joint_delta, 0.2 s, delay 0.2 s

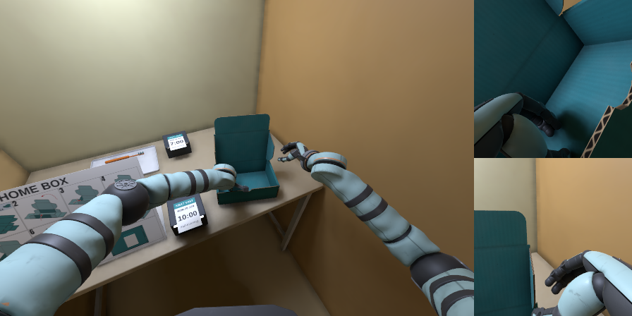R joints 30 40 -24 106 36 -63 104, 577 -183 1005, 43 59 -68, 87 -47 14, 29, tips 12 18 105, 18 61 105, 4 60 105. L joints 71 14 -88 52 54 -51 83, 591 -1 814, 2 0 -100, -99 16 -2, 25, tips 11 -22 103, 18 -59 105, 3 -59 105. Torso joints 306. Base. Head -2 40. Camera 104 -4 1441, 73 -3 -69, -3 -100 0

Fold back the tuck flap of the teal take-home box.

R614559440538555444358501t500500500i500500500m500500499 L488485493470487521495501t503501501i500500501m500500501 T499 B500500500
